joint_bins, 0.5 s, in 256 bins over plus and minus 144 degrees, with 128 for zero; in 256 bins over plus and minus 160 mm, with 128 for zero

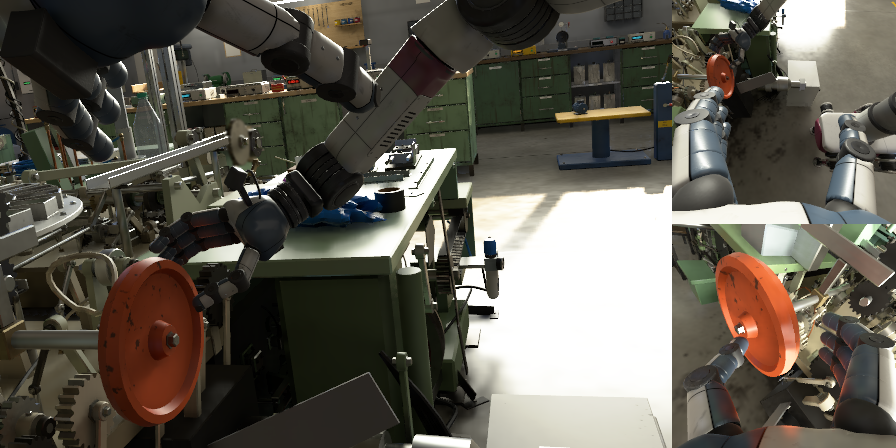R joints 86 21 25 42 -104 38 113, 793 -232 883, 71 59 -39, 71 -58 40, 85, tips 0 -52 145, 23 51 147, 0 51 146, -23 50 147. L joints 138 42 21 98 15 -54 -22, 520 171 1119, -1 -84 -54, -100 3 -4, 126, tips 0 76 145, 23 -74 147, 0 -74 147, -23 -74 147. Torso joints 251. Camera 362 504 1132, 28 -93 -24, -96 -26 -12

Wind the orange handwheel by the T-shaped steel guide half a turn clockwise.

140 139 128 150 129 125 117 178 128 128 128 128 128 128 128 128 128 128 128 128 128 128 128 128 128 128 128 255 128 128 128 128 128 128 128 128 128 128 128 128 127
